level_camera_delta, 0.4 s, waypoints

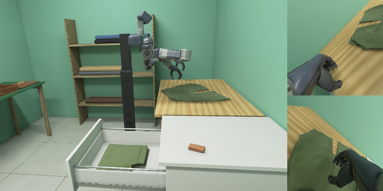R 293 408 1801, 5 100 -1, 99 -5 -10, 41, tips 15 19 124, 21 75 125, 4 75 126, -12 76 122, -28 77 110. L 408 403 2218, 5 100 -3, -93 6 36, 42, tips 15 -18 125, 21 -75 126, 4 -75 126, -13 -76 122, -27 -78 109. Base. Camera 747, -1 30 95, 100 4 0

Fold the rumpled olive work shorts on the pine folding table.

R500507519500501498501t500499500i500500500m500500500r500501500l500500500 L504510524500502499499t500500500i500500500m500500500r500500500l500499500 B500500500
